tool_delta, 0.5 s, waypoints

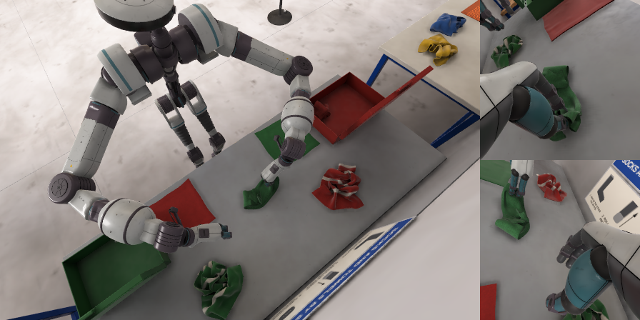R -182 1004 126, 0 100 1, 100 0 10, 64, tips 21 16 153, 30 100 154, 6 101 154. L 81 1101 410, 8 99 6, 75 -10 66, 0, tips 22 -48 153, 29 -68 155, 5 -64 154. Base. Camera 1988, -6 90 42, 100 7 0

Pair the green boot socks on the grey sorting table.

R500500500500500500501t500500500i500500500m500500500 L506418449475496517500t504469486i499520491m501509495 B500500500
